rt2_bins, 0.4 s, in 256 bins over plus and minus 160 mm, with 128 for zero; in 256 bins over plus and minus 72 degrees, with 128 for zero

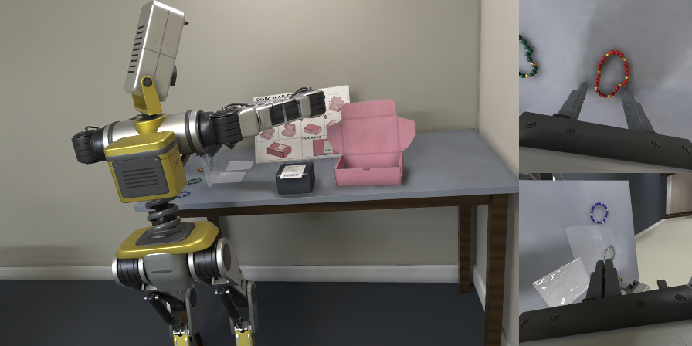R 365 -62 139, 9 70 -71, 9 70 71, 1. L 566 22 17, 0 0 -100, 99 -13 0, 55. Base. Camera -1061 -486 571, 92 16 -35, 11 -98 -17

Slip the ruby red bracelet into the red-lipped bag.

0 128 128 128 128 128 128 255 128 128 126 128 128 128 128 128 128 128
